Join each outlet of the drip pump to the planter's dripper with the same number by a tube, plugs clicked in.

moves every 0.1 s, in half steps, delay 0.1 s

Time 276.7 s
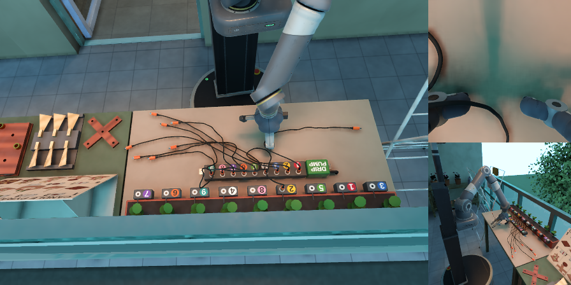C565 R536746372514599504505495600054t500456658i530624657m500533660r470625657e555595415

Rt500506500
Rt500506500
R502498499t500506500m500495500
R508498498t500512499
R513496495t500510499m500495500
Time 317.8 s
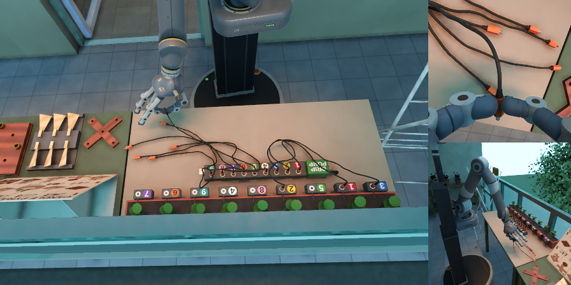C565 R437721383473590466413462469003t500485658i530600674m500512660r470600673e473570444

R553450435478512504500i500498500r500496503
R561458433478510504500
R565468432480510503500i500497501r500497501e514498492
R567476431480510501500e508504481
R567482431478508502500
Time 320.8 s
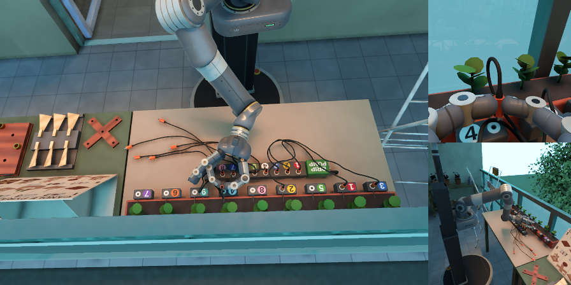C565 R489718309467518407406497533003t500485658i530596676m500512660r470595676e469620397

hold
R503500495
R503502489
R504502483498500501500
R505504480
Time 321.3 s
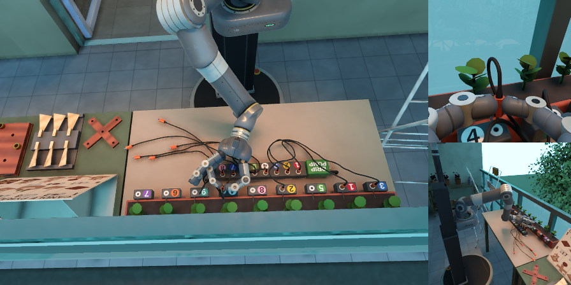C565 R490718307467517407406497534003t500485658i530596676m500512660r470595676e469620396

R505508480498500501500
R504514483
R500518494498498501500
R497518505
R490516517498500501500
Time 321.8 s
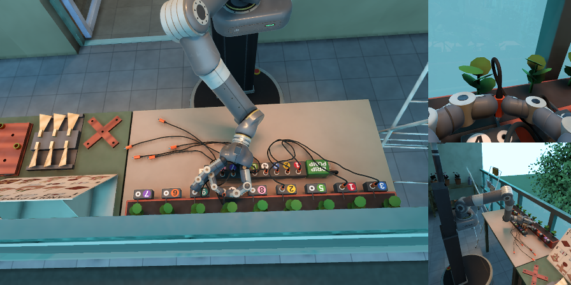C565 R491721304467515407406496533003t500485658i530596676m500512660r470595676e471625394

R484514525
R481512530499500496500
R481510530
R482506527
R484502527
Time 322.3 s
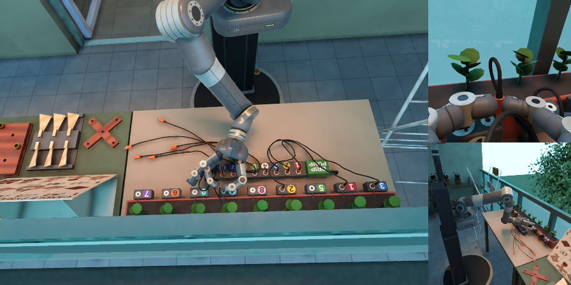C565 R487722310467514407406495533003t500485658i530596676m500512660r470594676e468626395

R490500519
R498500507
R509500494
R516498483
R517498479
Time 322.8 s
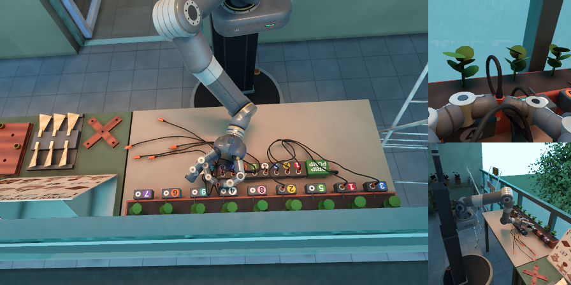C565 R486722312467514407406497533003t500485658i530596676m500512660r470594676e466626396

R516498481
R513498486
R510500489
hold
hold
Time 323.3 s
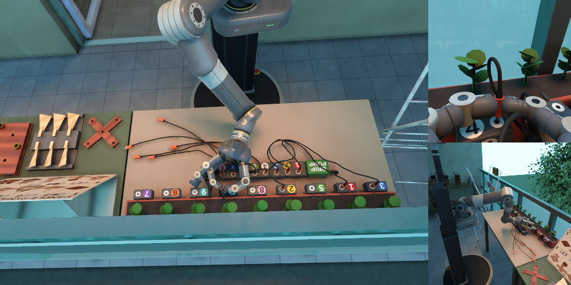C565 R490722308467514407406497533003t500485658i530596676m500512660r470595676e469627394

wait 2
R502504499
R502506499
R500508500
R500510500
R500510500
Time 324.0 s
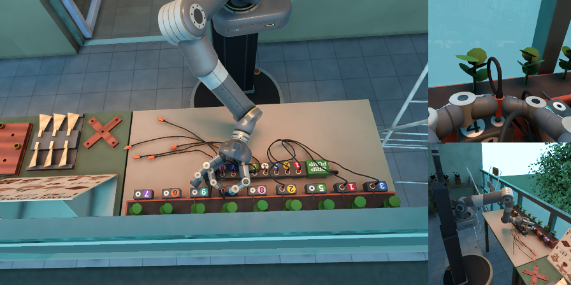C565 R490723308467514407406496533003t500485658i530596676m500512660r470596675e469627394

R500510500
R500510500
R500510500
hold
hold
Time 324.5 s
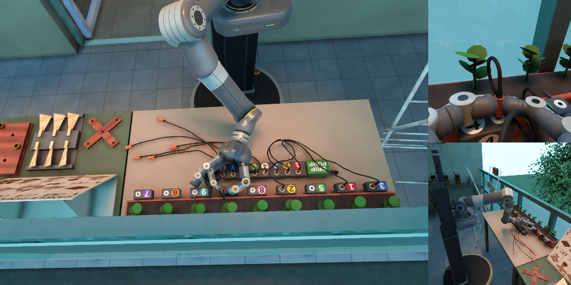C565 R490724308467514407406496533003t500485658i530596676m500512660r470596675e469628393

R500504500t500517489i500499500m500472481
R500500500t500513491i500505498m500477485r500503499
Rt500504496i500516491m500491493r500512494
R500498500t500496500i500526484m500503499r500523487
R498494499501500498500t500495500i500523484m500506499r500521486
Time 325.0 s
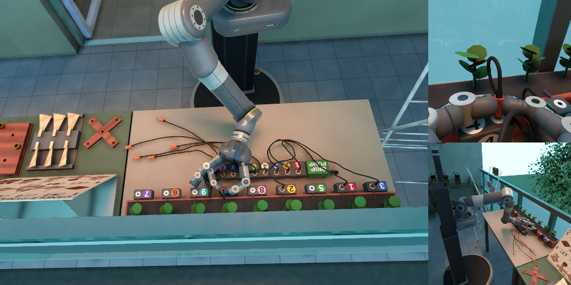C565 R490724308467515407406496533003t500485658i530601673m500512660r470600674e469628394

R495488497505500495500t500495500i500515488m500507500r500519485
R495484497506502492500r500511490
R495484497506502492500m500502500r500514486
Ri500501499r500507493
Rm500499500r500501499
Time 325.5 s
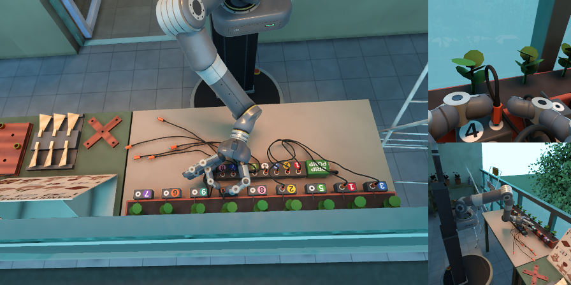C565 R489721308467520408406500534015t500480657i530624657m500518660r470625656e469622396

Rt500500501r500498501
hold
Rt500504500m500497500
R502500499t500505500m500496500r500503497
Rt500505500m500496501
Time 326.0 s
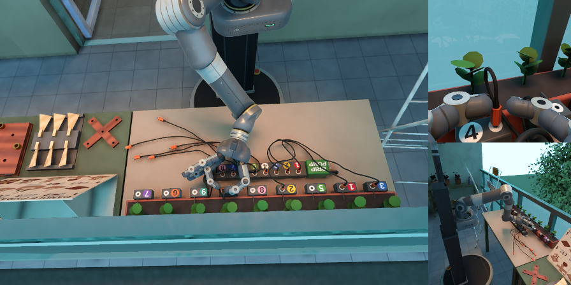C565 R489721308467521408406500534014t500480658i530624657m500517660r470620661e469621396

R502500499t500504500m500496500
Rt500501500m500495500
Rt500498500m500495500
Rm500495500
Rt500504498i500498502m500496497r500503497
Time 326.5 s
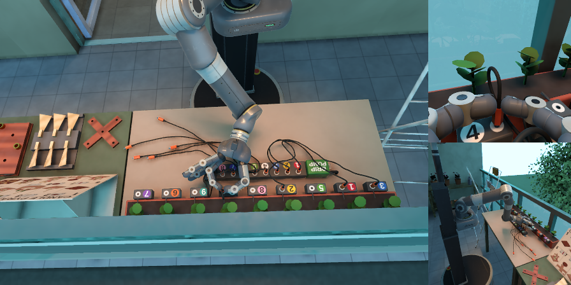C565 R489721307467521408406500534004t500485658i530624657m500512660r470620661e469621396

Ri500496504m500496497r500501499
R501500502i500495505m500496497r500499500
R501502502t500505498i500492506m500495497r500499501
R499504502i500493506m500494497r500499501
R499506502t500506497m500493496
